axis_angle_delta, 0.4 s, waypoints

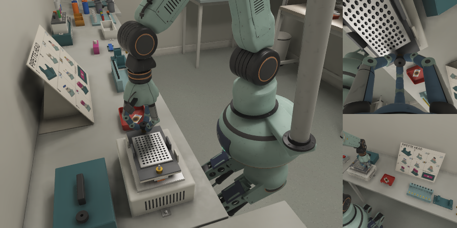R 336 130 131, 1 0 -100, 62 -78 1, 20, tips 0 -18 146, 15 9 146, -16 9 146. Base. Camera 343 715 587, -12 -80 -59, -99 15 0

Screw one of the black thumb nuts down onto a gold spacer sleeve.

position: 0.0 0.0 0.0; rotation: 0.01 -0.01 -1.00 52.3; gripper: 0.5; thumb: 0.0 1.0 -0.4; index: -1.4 -0.7 -0.7; middle: 1.4 -0.9 -0.7
